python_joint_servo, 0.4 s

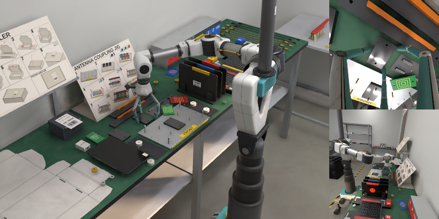R joints 81 24 -89 71 -99 83 -38, 608 -46 2, 0 0 -100, -8 -100 0, 90, tips 0 -50 199, 44 25 200, -45 26 200. Torso joints 337. Base. Camera -590 1569 1368, 46 -70 -55, -83 -55 0
arm.servo_j([1.419, 0.416, -1.559, 1.237, -1.722, 1.443, -0.662])
arm.gripper.move(0.090)
arm.move_thumb(0.000, -0.050, 0.199)
arm.move_index(0.044, 0.025, 0.200)
arm.move_middle(-0.045, 0.026, 0.200)
torso.move(0.337)
base.move(0.000, 0.000, 0.000)

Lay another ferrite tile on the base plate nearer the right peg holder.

arm.servo_j([1.418, 0.416, -1.559, 1.238, -1.723, 1.442, -0.663])
arm.gripper.move(0.067)
arm.move_thumb(0.000, -0.042, 0.199)
arm.move_index(0.034, 0.019, 0.200)
arm.move_middle(-0.036, 0.021, 0.200)
